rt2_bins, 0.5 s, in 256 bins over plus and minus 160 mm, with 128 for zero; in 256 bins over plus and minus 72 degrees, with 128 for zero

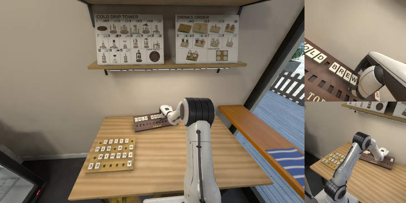R 813 2 94, 43 8 -90, 89 13 44, 25, tips 21 34 176, 22 98 178, 9 63 93, -15 60 81, -32 59 74. Base. Camera 31 150 805, 82 -6 -57, -7 -100 0

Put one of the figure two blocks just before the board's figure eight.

0 122 127 147 128 128 128 206 128 128 128 128 128 128 128 127 135 129 126 133 128 127 133 128 128 128
